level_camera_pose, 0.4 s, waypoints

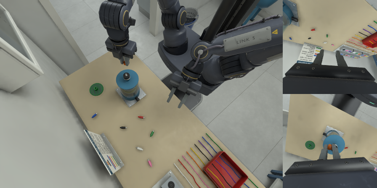R -89 494 371, 0 100 0, 92 0 -40, 15. L 127 540 192, -33 77 -55, 86 0 -51, 41. Base. Camera 746, -3 92 39, 100 3 0
R478623343500600500592500460015 L532635298467577445586500449041 B500500500

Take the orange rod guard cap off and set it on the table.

R476632366500600500591500459000 L532635298468578446586500448041
